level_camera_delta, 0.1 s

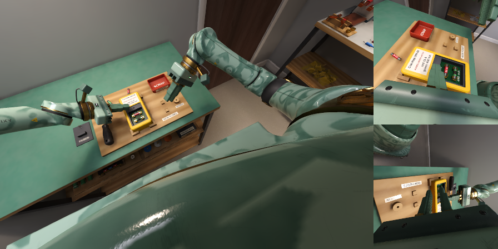R -66 393 286, -57 65 -50, -44 -76 -48, 19. L -262 460 287, 66 58 48, 59 0 -81, 0. Camera 535, 0 91 41, 100 0 0

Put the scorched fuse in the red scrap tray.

R467502493523470496500 L501500501500501500500
